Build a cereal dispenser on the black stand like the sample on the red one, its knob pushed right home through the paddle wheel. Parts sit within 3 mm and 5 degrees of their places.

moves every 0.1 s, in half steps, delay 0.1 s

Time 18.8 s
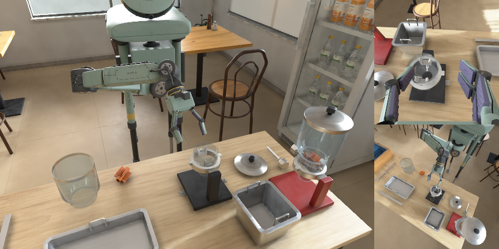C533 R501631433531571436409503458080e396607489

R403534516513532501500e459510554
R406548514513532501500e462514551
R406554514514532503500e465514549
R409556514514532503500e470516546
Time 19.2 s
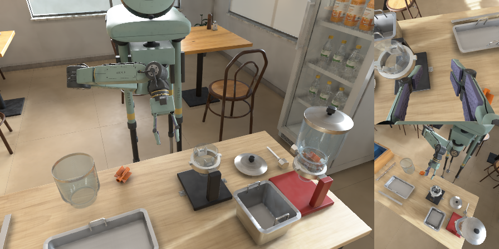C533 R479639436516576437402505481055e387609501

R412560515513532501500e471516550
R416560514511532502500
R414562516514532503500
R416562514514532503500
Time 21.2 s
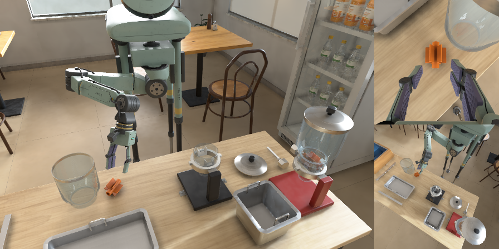C533 R433670432483589457407500537055e375620520

R489502464498500501490
R494516480
R498534494e497512499
R500540500e497512502
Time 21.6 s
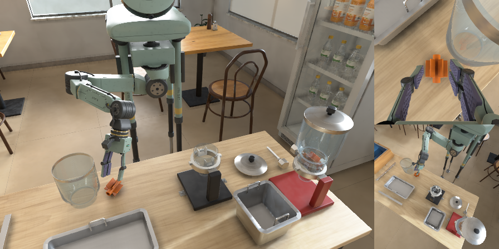C533 R431673425483588457407500537047e377622515

R501532502
R501516502
hold
hold
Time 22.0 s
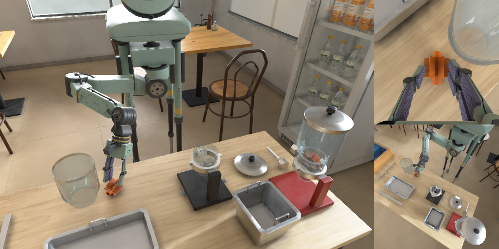C533 R431678426482588456407500537045e376624515

R499478503
R501456504500500500510
R504456514
R509470521
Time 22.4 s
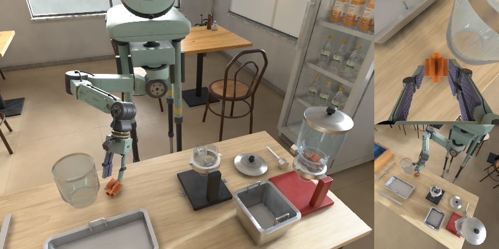C533 R431672426482588456407500537048e376622516

R507484514
hold
hold
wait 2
R494502487
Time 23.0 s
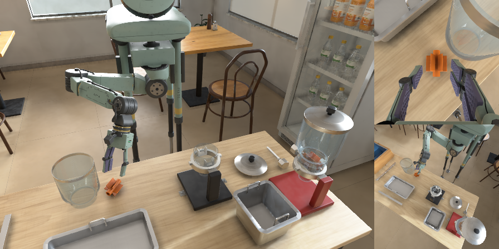C533 R432669429482588456407500537055e376620517

R489502472
R489504472501502497500
R490506478499502498490
R494520487
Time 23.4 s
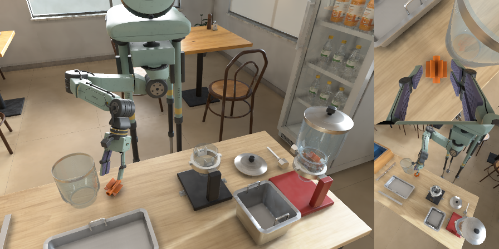C533 R430670425483589457407500537055e377621515

R499534496
R502538499e499512498
R501532502
R501518502
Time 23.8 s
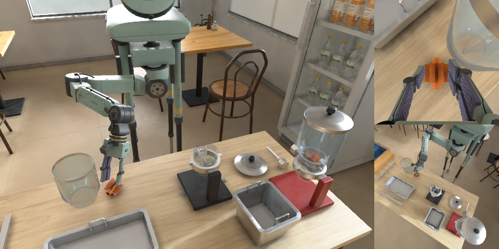C533 R430676423483588456407501538045e377624514

R500506500
hold
hold
R500500500500500500460
R500500500500500500460
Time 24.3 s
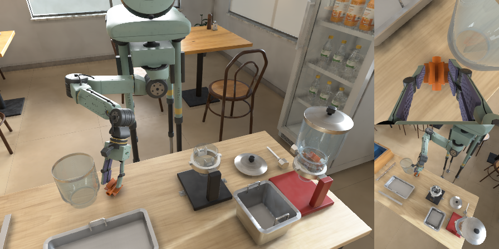C533 R430678423483588456407501538045e377625514

R500500500500500500460
R500500500500500500460
hold
hold
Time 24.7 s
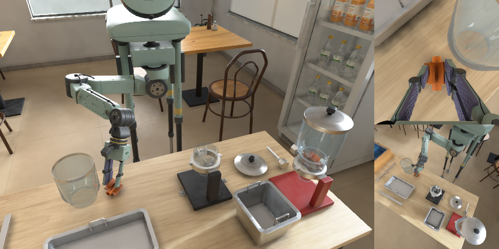C533 R430678423483588456407501538031e377625514

hold
hold
hold
hold
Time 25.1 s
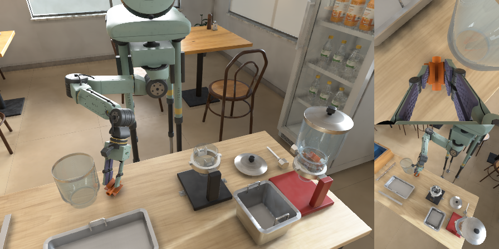C533 R430678423483588456407501538030e377625514

R500474500
R503446501
R513430501502496499500
R528428503502492499500
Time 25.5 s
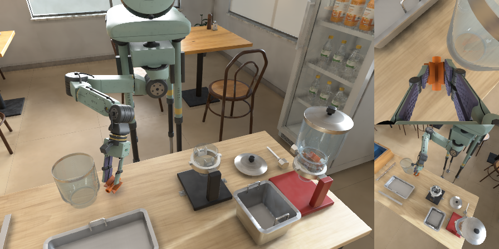C533 R430672423483588456407501538030e377622514

R552430502500486500500e519458478
R572432503498482501500
R582434504500478500500
R583438506500476500500
